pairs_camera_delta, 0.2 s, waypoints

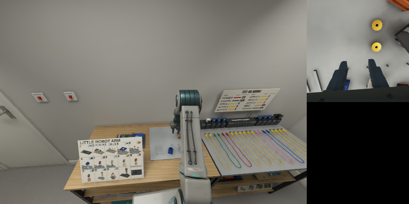R 200 269 917, 0 82 57, 100 -4 5, 37. Base. Camera 857, 0 -82 -57

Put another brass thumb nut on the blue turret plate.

position x=+43 y=+6 z=+11 rotation rx=+0.0 ry=-9.9 rz=-6.9 | base forward=+0 left=+0 turn_left=+0.0
